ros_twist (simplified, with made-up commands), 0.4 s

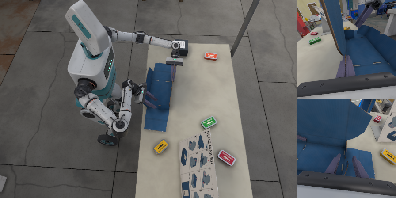R 452 -121 899, 65 0 -76, 0 -100 0, 49. L 556 127 843, 1 -89 -45, -100 0 -1, 2. Base. Camera 553 -804 2208, -10 47 -87, 99 15 -3

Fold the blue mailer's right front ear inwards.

right_twist: {linear: {x: 0.033, y: -0.001, z: -0.034}, angular: {x: 0.01, y: -0.58, z: -0.01}}
right_gripper: {position: 0.049}
left_twist: {linear: {x: 0.000, y: 0.000, z: 0.000}, angular: {x: 0.00, y: 0.00, z: 0.00}}
left_gripper: {position: 0.000}
cmd_vel: {linear: {x: 0.000, y: 0.000}, angular: {z: 0.000}}
